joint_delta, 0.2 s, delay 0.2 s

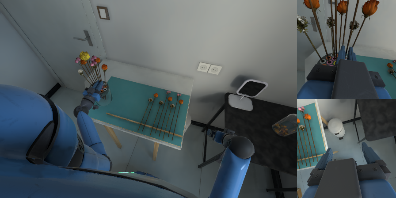R joints 1 -9 134 0 -93 0, 459 -220 179, 53 0 -85, 0 -100 0, 94. L joints 53 1 94 85 -46 -88, 520 536 207, 99 13 0, 13 -99 -8, 13. Torso joints 737. Base. Head 22 54. Camera 98 28 833, 54 22 -81, 37 -93 0

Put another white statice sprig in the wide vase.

R501500499500500500500 L508455592355464632505 B500500500
